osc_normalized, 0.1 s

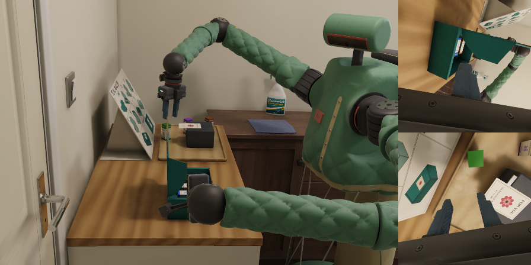R 684 -275 134, 5 -3 -100, -86 -51 -3, 42. L 765 375 124, -8 -93 -37, -3 -37 93, 0. Camera 1033 1337 647, -27 -90 -33, -96 27 4

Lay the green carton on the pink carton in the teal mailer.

[0.008, -0.125, -0.007, 0.017, 0.024, -0.058, 0.24, 0.000, 0.001, 0.000, 0.000, 0.000, 0.000, 1.00]
